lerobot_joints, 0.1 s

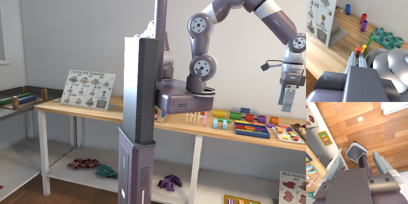R joints 46 -11 45 99 0 48 0, 275 -408 1136, 0 0 -100, -71 -70 0, 94. L joints 106 21 83 78 -25 -61 -1, 28 599 942, 14 85 -50, 99 -16 0, 11. Torso joints 825. Base. Camera -518 -961 1337, 41 88 -25, 91 -41 6
{"right_j1.pos": 45.6, "right_j2.pos": -11.0, "right_j3.pos": 44.6, "right_j4.pos": 99.2, "right_j5.pos": 0.3, "right_j6.pos": 47.6, "right_j7.pos": -0.2, "right_grip.pos": 100, "left_j1.pos": 105.9, "left_j2.pos": 20.5, "left_j3.pos": 83.1, "left_j4.pos": 78.0, "left_j5.pos": -24.6, "left_j6.pos": -61.3, "left_j7.pos": -0.8, "left_grip.pos": 12, "t1.pos": 825.3, "forward.pos": 0.0, "left.pos": 0.0, "turn_left.pos": 0.0}

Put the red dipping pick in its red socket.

{"right_j1.pos": 45.6, "right_j2.pos": -11.1, "right_j3.pos": 44.5, "right_j4.pos": 99.2, "right_j5.pos": 0.3, "right_j6.pos": 47.5, "right_j7.pos": -0.2, "right_grip.pos": 100, "left_j1.pos": 105.8, "left_j2.pos": 25.5, "left_j3.pos": 83.6, "left_j4.pos": 73.9, "left_j5.pos": -24.3, "left_j6.pos": -62.4, "left_j7.pos": -1.4, "left_grip.pos": 9, "t1.pos": 825.3, "forward.pos": 0.0, "left.pos": -0.1, "turn_left.pos": 0.0}
